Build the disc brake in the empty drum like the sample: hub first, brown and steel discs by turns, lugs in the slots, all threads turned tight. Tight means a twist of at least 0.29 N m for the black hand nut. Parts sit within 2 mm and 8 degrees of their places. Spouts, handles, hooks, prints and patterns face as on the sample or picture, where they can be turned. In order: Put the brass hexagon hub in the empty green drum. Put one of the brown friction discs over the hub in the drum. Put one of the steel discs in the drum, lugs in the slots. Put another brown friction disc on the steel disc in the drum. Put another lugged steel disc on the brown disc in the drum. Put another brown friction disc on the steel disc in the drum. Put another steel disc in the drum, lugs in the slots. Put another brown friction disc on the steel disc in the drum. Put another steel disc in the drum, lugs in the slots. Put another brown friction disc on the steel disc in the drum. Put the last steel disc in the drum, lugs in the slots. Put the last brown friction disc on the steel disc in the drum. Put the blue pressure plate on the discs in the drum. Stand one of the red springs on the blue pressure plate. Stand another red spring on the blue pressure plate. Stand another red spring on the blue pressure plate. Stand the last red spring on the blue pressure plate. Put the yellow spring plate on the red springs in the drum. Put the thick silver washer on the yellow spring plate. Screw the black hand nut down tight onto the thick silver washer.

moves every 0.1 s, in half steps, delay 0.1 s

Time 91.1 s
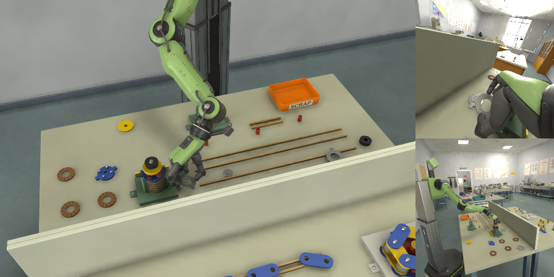C546 R482719414503592460418480447031t516515609i516577608m507545563r490542557e467655507

R507496511501462510500
R512500515503462510500
R514502521505462510500
R517502526505462508500
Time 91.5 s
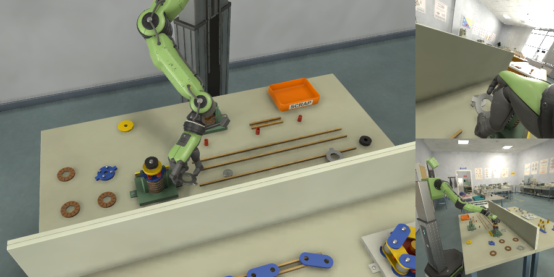C546 R484718417507592462437475427031t516515609i516577608m507545563r490542557e458649509

R519506532507462507500
R521508534507462507500
R522510540509464507500
R523512546509464507500
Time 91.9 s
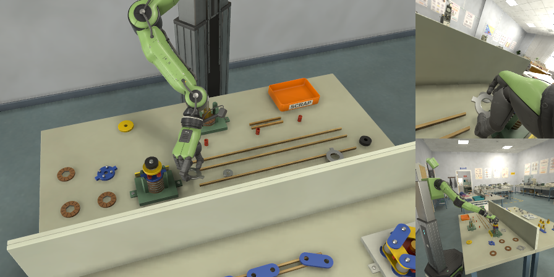C546 R488719423511594469460476412031t516515609i516577608m507545563r490542557e452643510

R523514552511462507500
R524516556513462505500
R522516560513464505500
R520516564515464505500
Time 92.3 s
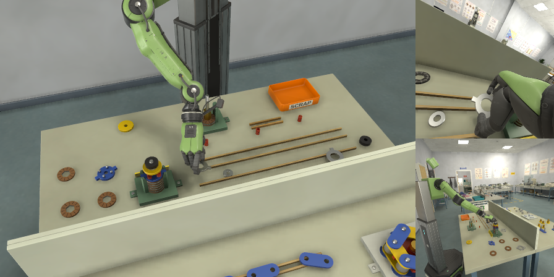C546 R493722433513597479486481403031t516515609i516577608m507545563r490542557e448637510

R518514565514466503500
R516514561514470503500
R511510547510478501500
R507506533508486501500
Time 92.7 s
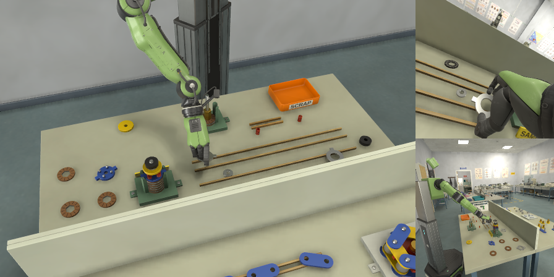C546 R497726446514599492510491401031t516515609i516577608m507545563r490542557e445631509

R504502518504492502500
R501500508
hold
hold
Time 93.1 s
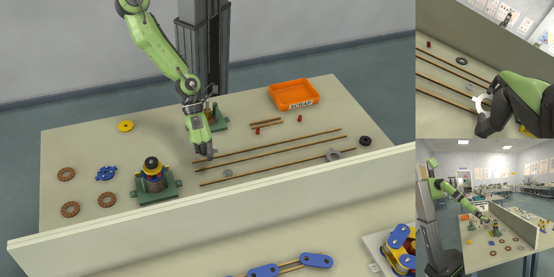C546 R498727451514599496517494402031t516515609i516577608m507545563r490542557e445629509

hold
R500492500e500492498
R500480500e500478498
R500464500e500464498
R500452502e501450494
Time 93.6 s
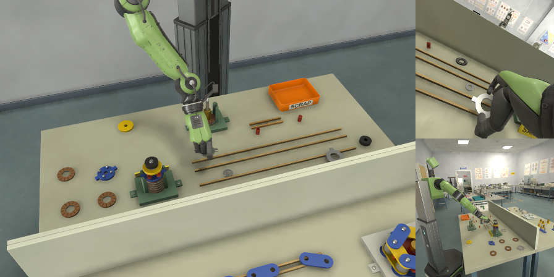C546 R498725451514599496517494402031t516515609i516577608m507545563r490542557e445627508

R500442502e505434487
R500440502e507432485
R498444500e505438489
R498452502e500450498
